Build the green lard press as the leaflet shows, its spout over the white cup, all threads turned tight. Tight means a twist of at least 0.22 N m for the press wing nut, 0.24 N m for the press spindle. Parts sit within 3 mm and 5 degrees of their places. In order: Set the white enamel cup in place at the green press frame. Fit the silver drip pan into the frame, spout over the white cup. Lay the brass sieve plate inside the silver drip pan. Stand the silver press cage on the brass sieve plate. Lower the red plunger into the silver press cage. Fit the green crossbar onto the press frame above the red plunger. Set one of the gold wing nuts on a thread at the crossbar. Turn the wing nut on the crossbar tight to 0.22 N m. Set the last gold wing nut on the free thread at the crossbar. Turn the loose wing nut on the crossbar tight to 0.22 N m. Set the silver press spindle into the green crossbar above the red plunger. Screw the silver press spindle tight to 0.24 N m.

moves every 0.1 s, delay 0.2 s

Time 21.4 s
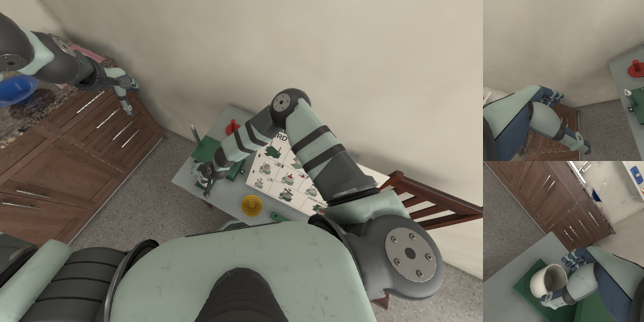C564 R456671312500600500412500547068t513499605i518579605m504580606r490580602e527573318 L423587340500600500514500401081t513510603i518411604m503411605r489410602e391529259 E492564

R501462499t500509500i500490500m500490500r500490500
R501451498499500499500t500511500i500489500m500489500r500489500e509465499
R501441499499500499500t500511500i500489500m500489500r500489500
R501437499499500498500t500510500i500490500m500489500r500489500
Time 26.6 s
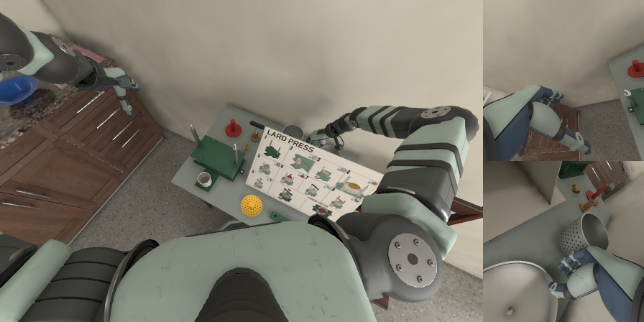C564 R590674354526596487416529545027t513519604i518559605m504559606r490560602e601570302 L422587340500600500514500401081t513510603i518411604m503411605r489410602e390529259 E492564

R500512497500500500500t500504500i500495500m500494499r500495500
R500511499t500504500i500496500m500494499r500495500
R500509499i500495500m500495500r500495500
R499505499t500504500i500495500m500496500r500495500
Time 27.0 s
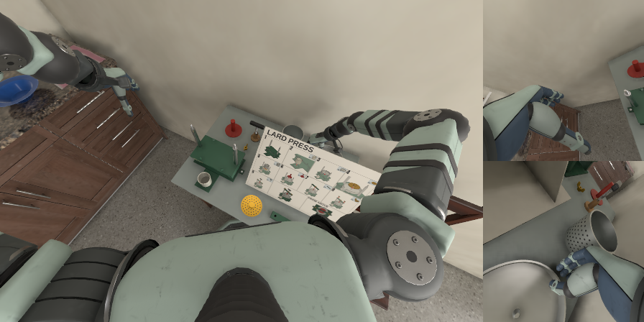C564 R590678352526596486415530544018t513524604i518555605m504553606r490555602e600573302 L422587340500600500514500401081t513510603i518411604m503411605r489410602e390529259 E492564

R499502499t500504500i500495500m500496500r500495500
Rt500504500i500495500m500495500r500495500
Rt500504500i500495500m500495500r500495500
Rt500504500i500495500r500495500
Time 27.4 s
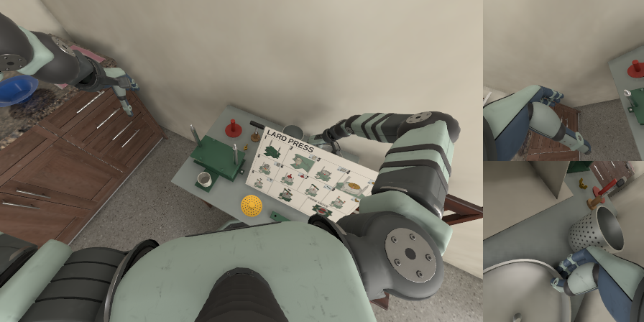C564 R590682352526596486416529545007t513528604i518549605m504547605r490548602e600575303 L422587340500600500514500401081t513510603i518411604m503411605r489410602e390529259 E492564

Rt500504500i500495500m500501500
Rt500508497i500495498m500497498r500495500
Rt502522490i499489494m500493496
Rt504532481i498482489m500490494
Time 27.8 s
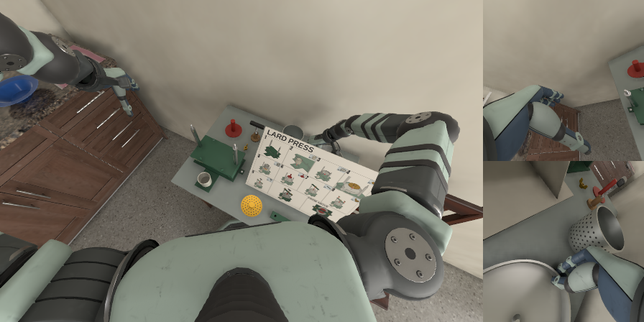C564 R590682352526596486415529545000t513531605i518544606m504544606r490543603e600575303 L422587340500600500514500401081t513510603i518411604m503411605r489410602e391529259 E492564

Rt505533480i498481489m501490494
Rm502489494r500499500
Ri498480490
hold
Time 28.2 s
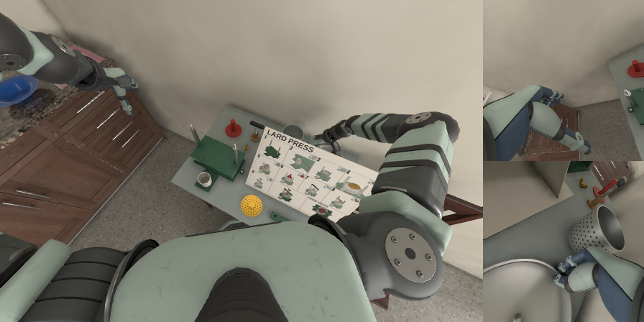C564 R590682352526596486415529545000t513534604i518543605m503543605r490539603e600575303 L422587340500600500514500401081t513510603i518411604m503411605r489410602e390529259 E492564

R499497499t504532480i498479489
R499492499
R500485499
R500476499500502500500e507485495
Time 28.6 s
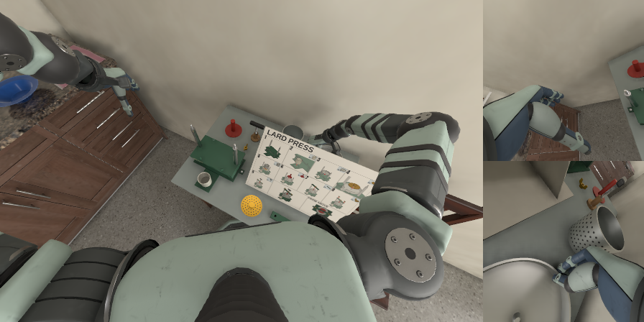C564 R590682352526596486415529545000t514534604i518544605m501542605r490539603e600575303 L422587340500600500514500401081t513510603i518411604m503411605r489410602e390529259 E492564

R499468498500504500500t504535476i498477486m503488493e508482491
R499460499500506499500e510477488
R499454499500508499500e510475486
R499452499499509500500e509477486
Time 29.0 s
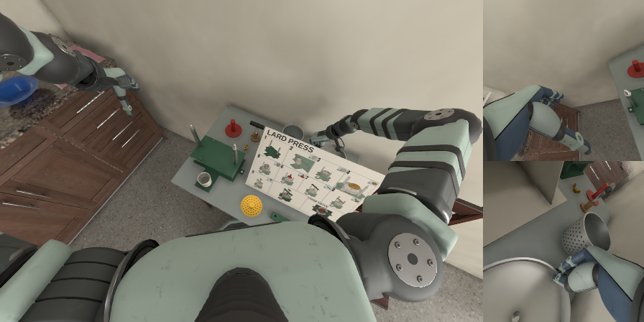C564 R590673352525596486417529547000t514534604i518544605m502542605r490538603e603569299 L422587340500600500514500401081t513510603i518411604m503411605r489410602e390529259 E492564

R499450500499509500500
R500451499499510499500
R500450499499511499500
R499450499500511500500
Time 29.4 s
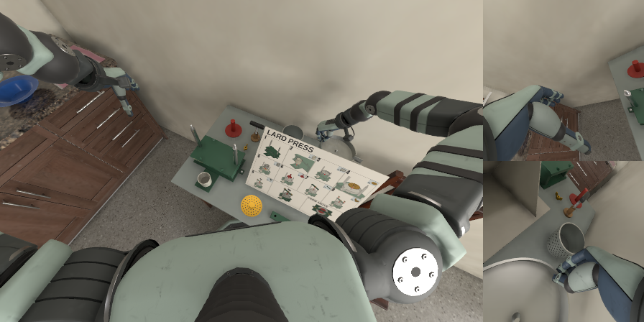C564 R590653352523596483423529557000t514534604i518543605m503543605r490538603e608559292 L422587340500600500514500401081t513510603i518411604m503411605r489410602e390529259 E492564

R498450499500512500500
R496451499499513499500
R493450499499513499500e497483494
R487452499499513500500
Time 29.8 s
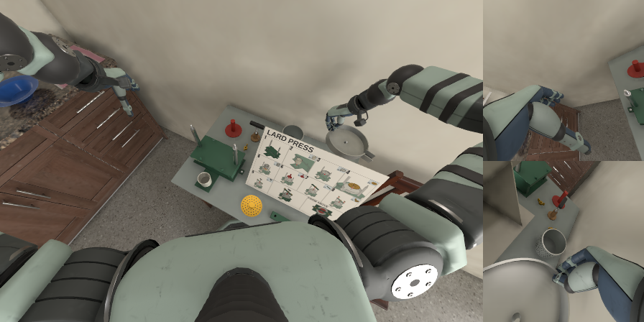C564 R590632352520596480434528570000t513534604i518543605m503543605r490538603e611551285 L422587340500600500514500401081t513510603i518411604m503411605r489410602e390529259 E492564

R482455500499514500500
R474460500499514499500
R466465500499514499500
R459473500500514500500
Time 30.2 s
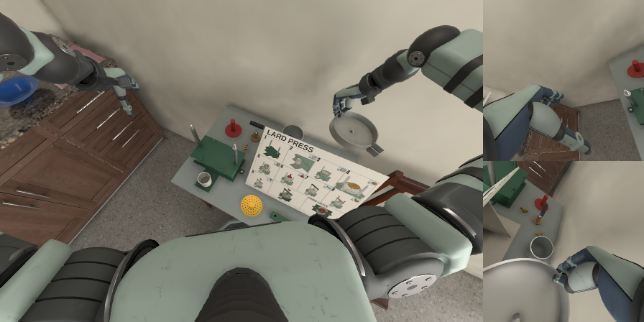C564 R585612352515596475450529582000t513534604i518543605m503543605r490538603e609543282 L422587340500600500514500401081t513510603i518411604m503411605r489410602e390529259 E492564

R456482500500514500500
R453490500499515500500
R453496500499515500500
R453500500500515500500
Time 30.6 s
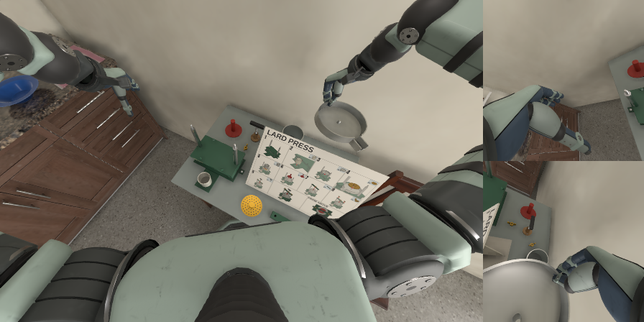C564 R568600353510596473468529590000t513534604i518543605m503543605r490539603e602535285 L422587340500600500514500401081t513510603i518411604m503411605r489410602e391529259 E492564

R452503500500515500500e469493522
R453504499500514501500
R453504500499514501500
R453504500499514500500
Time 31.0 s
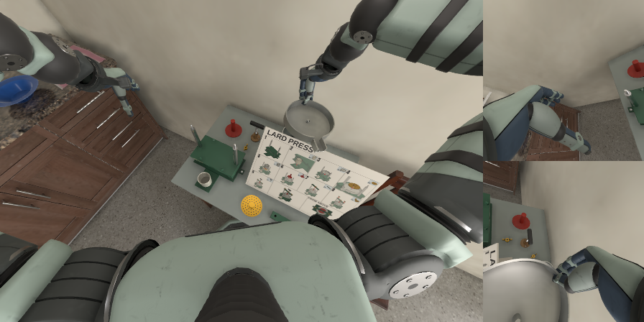C564 R550600354505596471487529595000t513534604i518543605m503543605r490539603e590529293 L422587340500600500514500401081t513510603i518411604m503411605r489410602e391529259 E492564

R452504500500514500500
R453504500500513501500
R453504500499513501500t504535477i498478487r501494496
R454505500499512500500
